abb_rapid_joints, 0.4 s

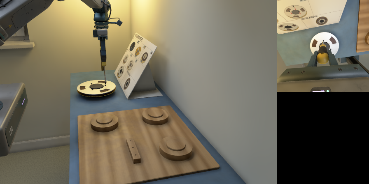R joints -30 55 35 64 -30 69 68, 507 478 1024, 0 1 -100, -10 -100 -1, 31. Torso joints 599. Base. Camera 378 -727 1320, 23 89 -40, 97 -25 0
MoveAbsJ [-29.9,55.2,34.5,63.8,-29.8,68.9,68.4], vmax, fine, tool0;
g_MoveTo 31.4;
Set_torso [599.1];
Set_base [0.0,0.0,0.0];

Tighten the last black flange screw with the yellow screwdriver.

MoveAbsJ [-25.6,58.0,45.1,64.8,-39.8,71.3,20.1], vmax, fine, tool0;
g_MoveTo 21.6;
Set_torso [600.2];
